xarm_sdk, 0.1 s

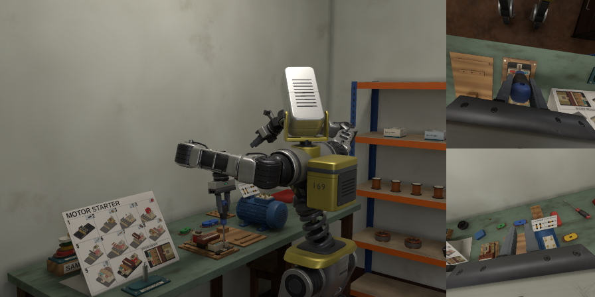R 484 -291 420, 79 0 -62, 0 -100 0, 17. L 407 16 192, -11 1 -99, 9 100 0, 32. Base. Camera -831 1449 717, 65 -75 -14, -76 -65 0
right.set_servo_cartesian([483.6, -290.9, 420.2, -179.8, -51.8, -0.4])
right.set_gripper_position(131)
left.set_servo_cartesian([406.9, 15.7, 191.5, -179.9, -6.5, 174.7])
left.set_gripper_position(244)
base.move(0.0, 0.0, 0.0)

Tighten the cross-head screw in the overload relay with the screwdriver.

right.set_servo_cartesian([483.8, -290.7, 420.1, -179.8, -51.8, -0.4])
left.set_servo_cartesian([407.4, 17.1, 188.5, -179.9, -6.5, 144.7])
left.set_gripper_position(175)
base.move(-0.1, 0.0, 0.0)
